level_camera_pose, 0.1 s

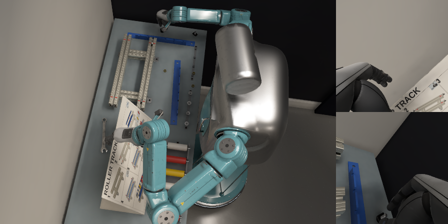R 35 1505 1177, -1 100 1, -56 -1 83, 9, tips 15 29 125, 15 64 125, 6 44 75. L -97 1223 439, 0 100 0, 99 0 -14, 96, tips 15 12 123, 21 -106 124, 4 -106 125. Base. Camera 2365, 4 91 42, 100 -4 0
R509876544499600501444499583009t500500500i500500500m500500500 L476806360500600500599500486096t500500500i500500500m500500500 B500500500

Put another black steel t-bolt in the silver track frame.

R510878547500600500467500594009m500499499
